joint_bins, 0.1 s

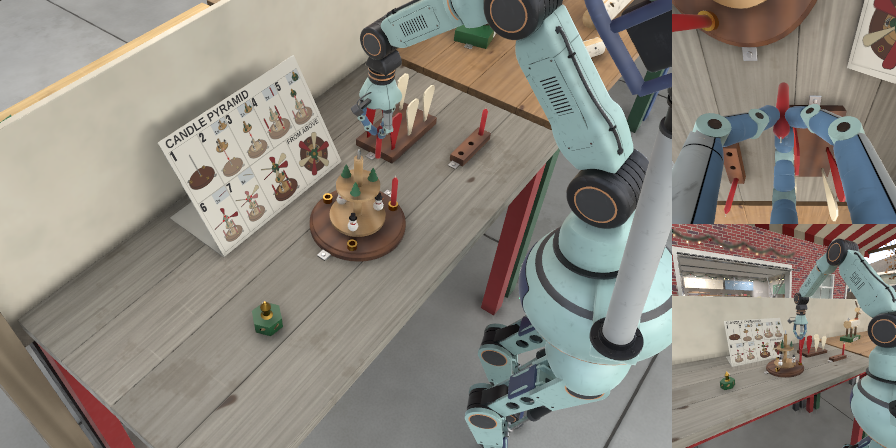R joints 22 27 96 3 51 26, 472 -194 162, 0 -1 -100, 66 -75 1, 7, tips 0 -13 145, 8 5 146, -10 6 146. Torso joints 285. Base. Camera 165 963 1149, 23 -63 -74, -94 -33 -1

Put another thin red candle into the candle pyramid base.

120 131 121 128 131 145 27 128 128 128 128 128 128 128 128 128 128 128 128 128
